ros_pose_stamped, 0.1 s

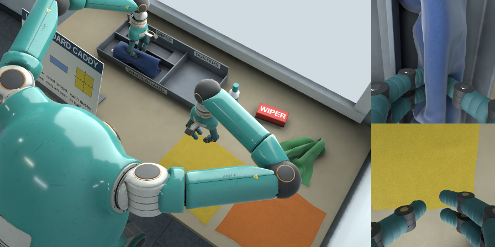R 379 -192 149, -1 0 -100, 0 100 0, 14, tips 0 -16 146, 12 15 147, -12 15 147. L 581 260 47, -15 0 -99, -99 -4 15, 9, tips 0 18 144, 12 -8 146, -12 -9 146. Base. Camera -186 -517 1264, 44 30 -85, 60 -80 3
right_pose: {position: {x: 0.3795, y: -0.1920, z: 0.1494}, orientation: {x: 0.002, y: -1.000, z: 0.000, w: 0.004}}
right_gripper: {position: 0.0144}
right_thumb: {thumb_x: 0.0000, thumb_y: -0.0164, thumb_z: 0.1456}
right_index: {index_x: 0.0115, index_y: 0.0150, index_z: 0.1466}
right_middle: {middle_x: -0.0115, middle_y: 0.0151, middle_z: 0.1469}
left_pose: {position: {x: 0.5807, y: 0.2596, z: 0.0469}, orientation: {x: 0.720, y: -0.690, z: -0.053, w: 0.051}}
left_gripper: {position: 0.0089}
left_thumb: {thumb_x: 0.0000, thumb_y: 0.0177, thumb_z: 0.1443}
left_index: {index_x: 0.0115, index_y: -0.0079, index_z: 0.1456}
left_middle: {middle_x: -0.0115, middle_y: -0.0087, middle_z: 0.1463}
base: {forward: 0.0000, left: 0.0000, turn_left: 0.000}

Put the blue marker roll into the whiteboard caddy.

right_pose: {position: {x: 0.3801, y: -0.1915, z: 0.1493}, orientation: {x: 0.002, y: -1.000, z: 0.000, w: 0.004}}
right_index: {index_x: 0.0115, index_y: 0.0150, index_z: 0.1468}
right_middle: {middle_x: -0.0115, middle_y: 0.0150, middle_z: 0.1470}
left_pose: {position: {x: 0.5800, y: 0.2604, z: 0.0454}, orientation: {x: 0.721, y: -0.690, z: -0.049, w: 0.047}}
left_gripper: {position: 0.0000}
left_thumb: {thumb_x: 0.0000, thumb_y: 0.0069, thumb_z: 0.1405}
left_index: {index_x: 0.0115, index_y: 0.0005, index_z: 0.1419}
left_middle: {middle_x: -0.0115, middle_y: -0.0004, middle_z: 0.1429}
base: {forward: 0.0001, left: 0.0000, turn_left: 0.000}
